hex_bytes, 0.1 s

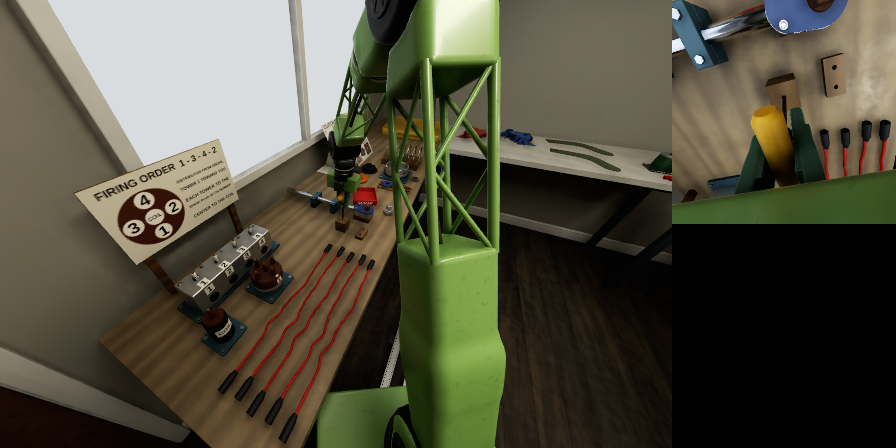R 27 499 702, 0 100 0, 89 0 -46, 17. Base. Head -4 40. Camera 605, 0 64 77, 100 0 0

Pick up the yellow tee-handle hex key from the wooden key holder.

89A82872B800800800FEE800800800800800
